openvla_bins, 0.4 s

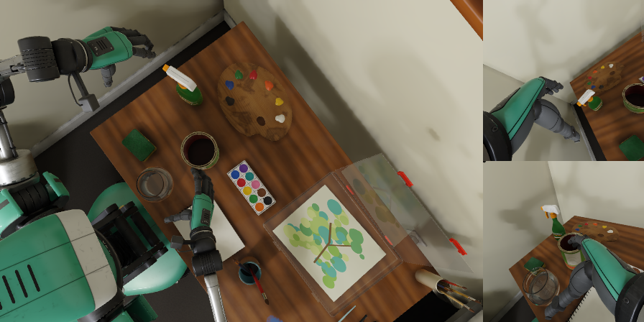R -173 92 1029, -67 -31 67, 48 -87 8, 96, tips 15 -31 112, 21 123 113, 4 124 113, -13 125 110, -29 120 88. L -249 -208 819, -1 7 100, -80 60 -5, 96, tips 15 12 123, 21 -106 124, 4 -106 125, -13 -107 122, -28 -104 102. Camera 1980, 1 -7 -100

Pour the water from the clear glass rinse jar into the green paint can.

91 121 148 144 101 105 255 128 128 128 128 128 128 128 128 128 128 128 128 128 128 128 128 128 128 128 128 128 255 128 128 128 128 128 128 128 128 128 128 128 128 128 128 128
